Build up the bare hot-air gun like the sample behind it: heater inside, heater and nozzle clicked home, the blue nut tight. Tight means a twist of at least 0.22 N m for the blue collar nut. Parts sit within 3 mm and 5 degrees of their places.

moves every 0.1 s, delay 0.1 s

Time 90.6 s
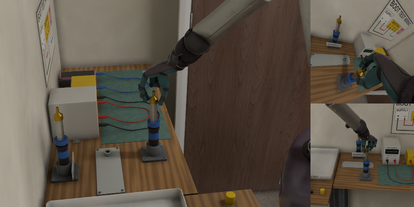C527 R500634522494600497412496547031t515524625i524570625m506570626r490540563l479539558e577521475

R501496499i500495500r500500503
Rt500505500i500495500m500494500
Rt500500499i500495500m501494500
Ri500495500m501499500
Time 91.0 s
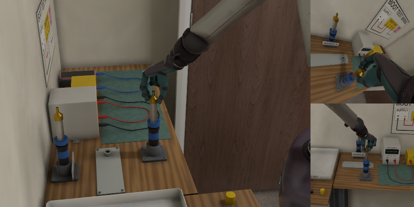C527 R500634522495600499414496550022t515527625i524565626m506564626r490540566l479539560e575520472

Rt500505499i500499500m500498499
Rt501513497i499498499m499496497r500500498l500501498
Rt501518496i499496498m499493497r500500497l501500497
Rt501513497m500494497
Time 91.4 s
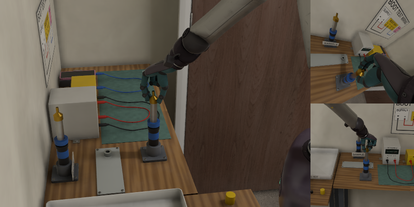C527 R500634522495600499414497550020t515529624i524564625m506563625r490541564l479539558e575520472

Rr500500497l501500497
R501497499r500500497
R501494499m500494498l500500497
R501491499t501513497i499495499r500500497l500500498
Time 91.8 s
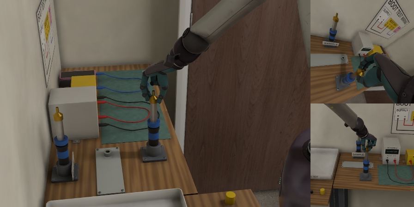C527 R500633522495600499414496550020t515529624i524564625m506563625r490540561l479539555e575520471

R501489499500500501500m500493498l500500498
R502491499502500504500i499494498r500501497l500501498
R504494498504500508500t501513496
R506498497505500510500m499492497r500501498
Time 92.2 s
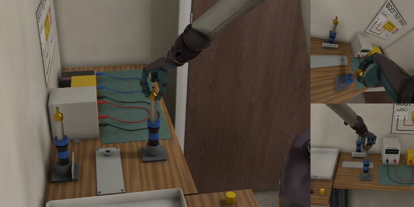C527 R500630522491600501414492550020t515529625i524564625m507564626r490541558l479540552e580519472

R507498497506500511500t501514496r500501498l500501499
R505496498506500511500
R503494499505500509500t501515496i499493498r500501499l500501499
Rt501516495r499502499l500501499
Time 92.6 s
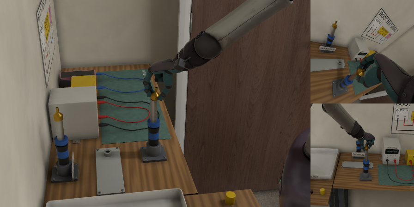C527 R501629522479597508416478549019t515529624i524564625m506563626r490542556l478541551e601527487

hold
Rm500492496
hold
hold
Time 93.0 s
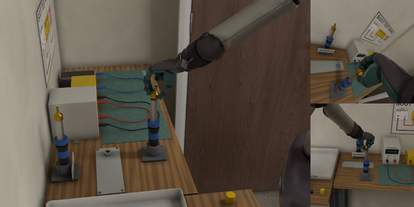C527 R501629522477597509416476549019t515530624i524564625m506563625r490543556l478542551e603529489

R501503499502500501500e510512512
R501505498504500502500e516520519
R502506498504500502500e515520518
R501504499e508512511
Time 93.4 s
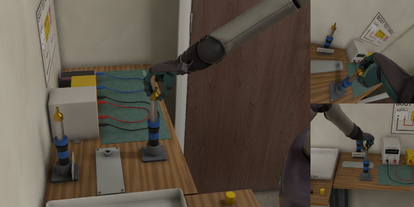C527 R501630522476596512416473548019t515530624i524564625m506563625r489543556l478542551e607534493

Re502507506
R500502499
R499501500
R499501500
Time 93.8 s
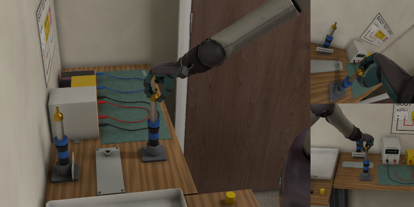C527 R501631522475596513416472547019t515530624i524564625m506563625r489543556l478542551e607536495

R499502500498500497500
R498501500497500494500
R497499500495500491500
R498499500495500490500
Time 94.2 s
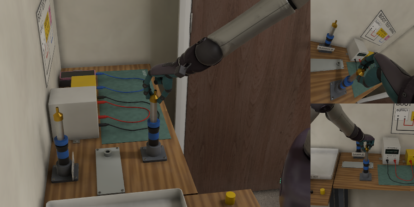C527 R500632522482598510415479548019t515530624i524564625m506563625r489543556l478542551e599529490

R498499501495500490500
R498498501496501492500
R499495501497501495500
R500495500
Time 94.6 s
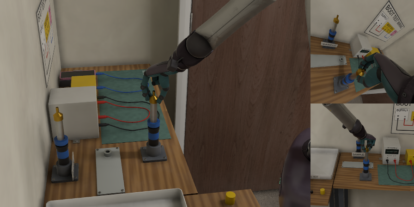C527 R500633522492600504414491549019t515529624i524564625m506563625r489543556l478542551e579520473

R501497500500500499500
hold
hold
R501502500t502520494i498491497m500491497r500500501
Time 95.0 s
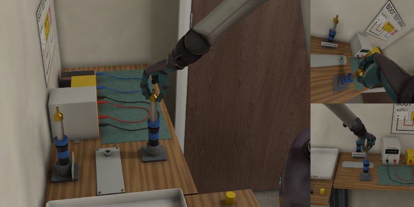C527 R500632522493600503413492549019t515529624i524564625m506563625r489543556l478542551e577519471

R501504500t502519494l500500501
Rt501507498i499497499m500497499r500499500l500500501
Rt500499500i500501500m500501500r500500499l500500499
Rt500497500i500503500m500504500l500500499
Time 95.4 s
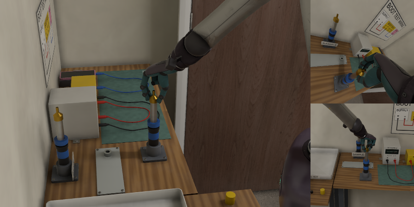C527 R500633522493600503413492549021t515528624i524564625m506563625r490543556l478542551e577520472

Rt500495500i500505500m500505500
hold
Rm500503500r500500501l501500501
Rm500502500r500497503l502497503
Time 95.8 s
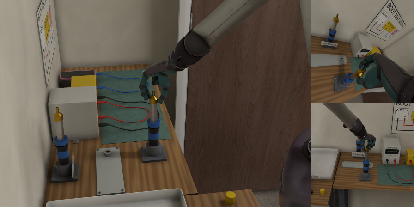C527 R500633522493600503413492549030t515524624i524569625m506568625r490543556l477542550e577520472

Ri500501500r500498506l501499504
R500497499499500498500m501501500r500499504l501498506
R499492499498500496500t500505500i500496500m501495500r500499508l500499507e472495471
R498487498i500491500e474494468
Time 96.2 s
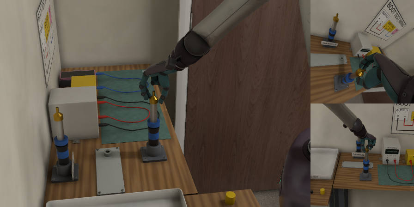C527 R500633522495600502413495549030t515524624i524569625m506569625r490541562l478539557e573519469

R499485499i500496500m500495500
R501489500t500504500i500496500m500495500
Rt500504500i500498500
R502503500
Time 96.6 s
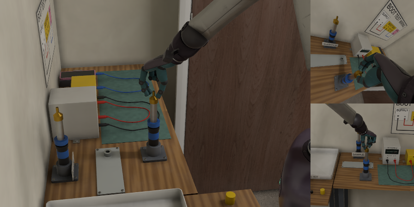C527 R499629522497600502413496550017t515530624i524563625m507562625r490540566l478539560e569518462

R501508500i499499500m500498499
R501512499t501512497i499495499m499494498r500501498l501501498
R501512500t500504499i499499500m500498499r500500499l501500500
R502510499t500506498i500498499m500497499r500500498l501501498
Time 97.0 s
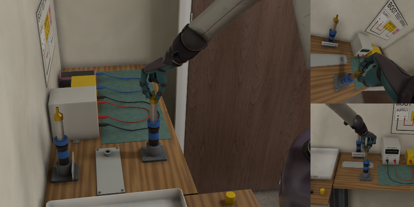C527 R499631522496600502413496550012t515532624i523559625m506561625r490540565l479539559e570518465

Rr500500498
Rl500500498
Rr500501498l500500498
hold
R501507499
R501501499t500502500i500503501m500500501r500500501l500500501
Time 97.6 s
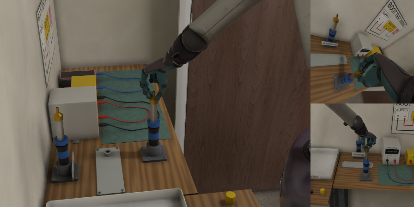C527 R499631522496600502413495550013t516532624i523559624m507561624r490541562l479540556e570519465

R501495499t500496500i500508501m500506501r500500502l500500502
R501494499t499491501i500511501m500510501r500499503
R501496499t500490501i500509501r500500502l500500502
R501503499t500493501r500500502
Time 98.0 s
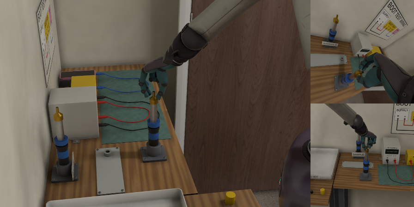C527 R499630522497600502413496550029t515525624i523569625m507569625r490540565l478539558e569518463

R501510499t500498500r500500501
R501512500
R501509500
R501504500
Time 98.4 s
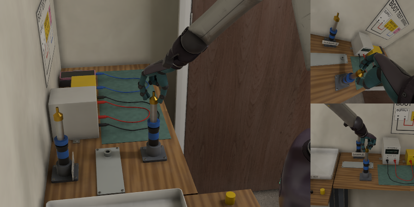C527 R499634522497600501413496550032t515523624i523570626m507571625r490540566l478539559e570519467

hold
hold
Rt500505500i500494500m500496500
hold
Rt500505500i500494500m500496500
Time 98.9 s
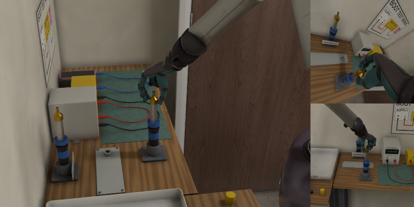C527 R499634522497600502413496550028t515525624i523568626m507569625r490540566l478539559e570520467

Rt500499500i500494500m500495500
Rt500499500i500494500
Ri500494500m500495501
Ri500499499m500495500
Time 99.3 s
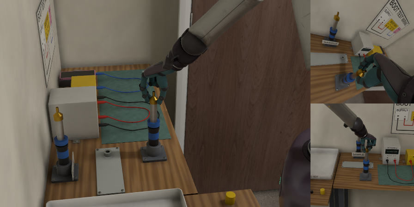C527 R499634522497600502413496550023t515525625i524562626m507564625r490540566l478539559e570520467

R502500499m500498500
Rt501510498i499493498m499497498r500500499
Rt501518495i498488497m499494496r500500497l501500498
Rt502523493i498485496m499490495
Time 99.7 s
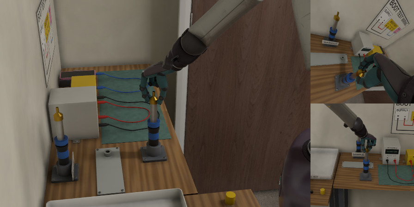C527 R499634522497600502413496550021t515526624i524561626m506563626r490540566l478539559e570520467

Rr500500497l501501497
Rm500489496r500500497
Rl501500498
Ri497487495r500500497l500500498
hold
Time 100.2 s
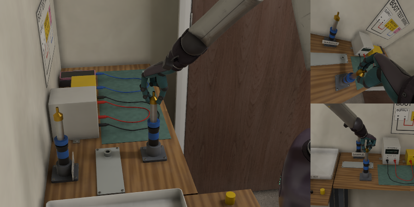C527 R499634522497600502413496550018t515528624i525560626m506562625r490540560l479540555e570520467

Rr500500497l500500498
hold
Rm499490496r500501497l500501498
R501497500
R501495500
R501494500m500490496r499501499l500501499
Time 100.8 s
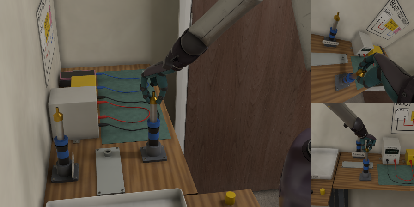C527 R499634522497600501413496550018t515528624i525559626m505562625r490541557l478541552e570520467

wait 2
Ri497487495r500502499
R502496500
Rt502516496i497490497m500492497r500501500
R502499500t501505499i499497499m500497499r500499500
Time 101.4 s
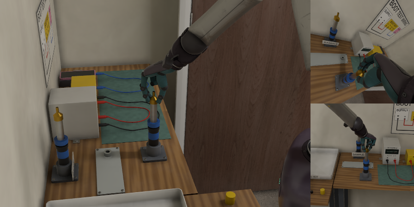C527 R499634522497600501413496549018t515528624i525560626m506562626r490543556l478542551e570519467

R502501500t500499500i500501500m500501500
Rt500497500i500503500m500503500r500499500
R502499500t500500499i500500499m500500499
R502489500500500502500t500498500i500501500m500502500
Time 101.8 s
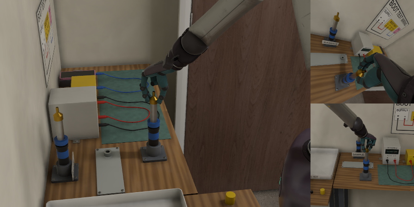C527 R499634522496600502413496550023t515525624i525563626m506565626r490542556l478542551e570519467

R503477498499500505500t500492500i500512499m500509500r500499502l500499501
R512465491499499510500t500484500i500521499m500515500l501498503
R523460482498498514500t500490500i499517499r500499506l501498506e553481491
R535464473498498516500i499508500r500499504l500499504e559480484
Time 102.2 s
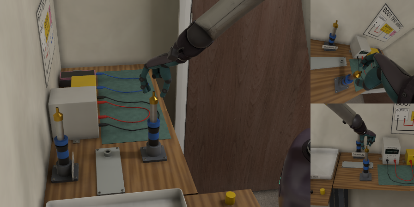C527 R502623519486599501414488549050t515513624i525580625m506577626r490541559l478540554e582515465

R541471467498499516500t500501500i499500500l500499503
R538480467499499513500r500500502l500500502
R531486473499499510500r500500502
R519493483499499506500i500499500r500500502l501500502
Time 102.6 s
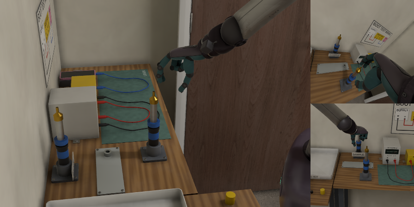C527 R515614508470595500416474548050t515514624i524580625m506579626r490540563l478540558e595509454

Rr500500502
Rr500500502
Rr500500502l500500501
hold
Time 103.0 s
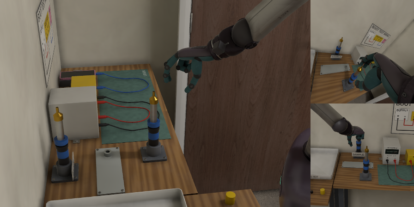C527 R517614507468595499417472548050t515514624i524579625m506579626r490540565l479539559e596508452

hold
hold
hold
hold
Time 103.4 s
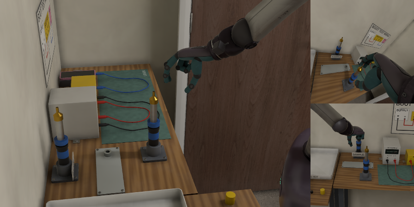C527 R517614507468595499417472548050t515514624i524579625m506579626r490540566l479539560e596508452

hold
hold
hold
hold
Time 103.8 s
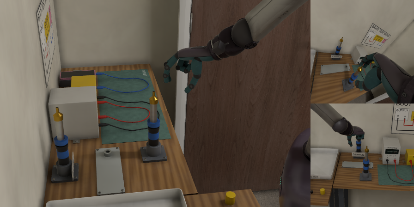C527 R517614507468595499417472548050t515514624i524579625m506579626r490540566l479539560e596508452

done
